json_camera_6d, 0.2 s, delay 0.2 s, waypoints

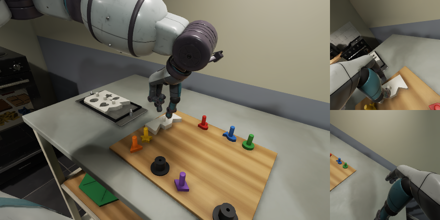R 384 70 157, -3 86 52, 60 -40 69, 119, tips 21 -14 152, 30 130 154, 6 130 155. L -4 -1 573, -3 86 52, 67 40 -62, 13, tips 22 -35 153, 23 -81 155, 9 -54 93. Camera 362, 3 -86 -51
{"right": {"position": [0.384, 0.070, 0.157], "rotation": [-0.797, -0.330, 0.505, 0.603, -0.397, 0.692], "gripper": 0.119, "thumb": [0.021, -0.014, 0.152], "index": [0.030, 0.130, 0.154], "middle": [0.006, 0.130, 0.155]}, "left": {"position": [-0.004, -0.001, 0.573], "rotation": [0.738, -0.330, 0.589, 0.675, 0.399, -0.621], "gripper": 0.013, "thumb": [0.022, -0.035, 0.153], "index": [0.023, -0.081, 0.155], "middle": [0.009, -0.054, 0.093]}}

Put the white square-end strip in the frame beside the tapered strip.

{"right": {"position": [0.384, 0.070, 0.156], "rotation": [-0.798, -0.332, 0.503, 0.602, -0.397, 0.693], "gripper": 0.119, "thumb": [0.021, -0.014, 0.152], "index": [0.030, 0.130, 0.154], "middle": [0.006, 0.130, 0.155]}, "left": {"position": [-0.004, 0.004, 0.576], "rotation": [0.745, -0.326, 0.581, 0.666, 0.395, -0.633], "gripper": 0.013, "thumb": [0.021, -0.034, 0.153], "index": [0.023, -0.081, 0.155], "middle": [0.009, -0.054, 0.092]}}
